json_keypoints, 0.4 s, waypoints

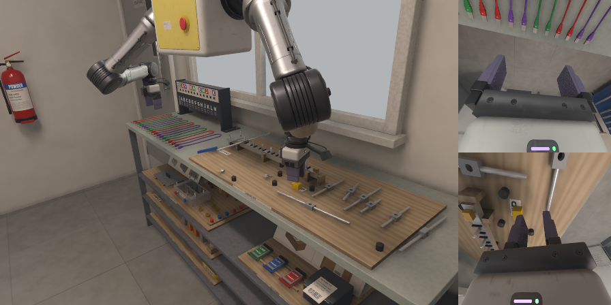R 115 -302 885, 0 1 -100, -95 -31 0, 30. L 39 569 991, 0 0 -100, 0 -100 0, 94. Base. Camera -559 -888 1337, 54 75 -38, 80 -60 -6
{"right": {"points": [114.5, -302.6, 1004.8, 138.4, -294.3, 884.9, 91.0, -309.6, 884.8]}, "left": {"points": [38.9, 569.2, 1110.9, 38.9, 512.2, 990.9, 39.0, 626.2, 990.8]}, "base": [0.0, 0.0, 0.000]}

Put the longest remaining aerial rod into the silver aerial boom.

{"right": {"points": [88.3, -384.8, 996.7, 113.4, -382.6, 876.7, 63.7, -386.4, 876.6]}, "left": {"points": [39.0, 569.2, 1111.0, 39.1, 512.3, 990.9, 39.1, 626.3, 991.0]}, "base": [0.0, -0.1, 0.000]}
